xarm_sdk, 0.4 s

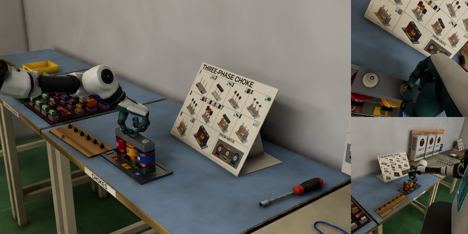R 388 -633 105, 0 0 -100, 82 -58 0, 0, tips 18 34 106, 19 54 108, 7 44 64, -10 42 58, -22 41 52. Base. Camera -654 -1461 663, 78 51 -35, 54 -84 -1
arm.set_servo_cartesian([388.0, -633.2, 104.8, 180.0, 0.2, 54.6])
arm.set_gripper_position(2)
arm.move_thumb(17.9, 33.9, 106.4)
arm.move_index(19.2, 54.0, 108.1)
arm.move_middle(6.8, 44.3, 64.5)
arm.move_ring(-9.6, 41.7, 58.0)
arm.move_little(-21.5, 41.1, 52.3)
base.move(0.0, 0.0, 0.0)

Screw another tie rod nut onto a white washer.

arm.set_servo_cartesian([387.7, -633.3, 103.6, 179.9, 0.1, 49.7])
arm.set_gripper_position(0)
arm.move_thumb(16.9, 37.5, 104.4)
arm.move_index(20.2, 46.6, 103.6)
arm.move_middle(6.8, 44.8, 63.5)
arm.move_ring(-10.6, 42.7, 57.0)
arm.move_little(-21.4, 41.1, 51.8)
base.move(0.0, 0.1, 0.0)
